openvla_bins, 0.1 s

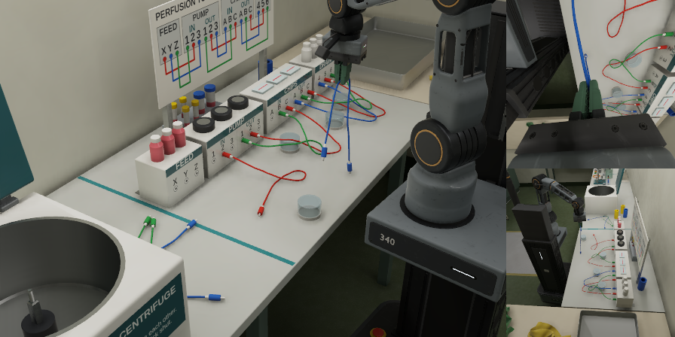R 216 -221 1522, 1 85 53, -90 -23 38, 3. Base. Camera 903, -2 -85 -53

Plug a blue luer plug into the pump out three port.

135 136 145 128 140 137 0 128 128 128
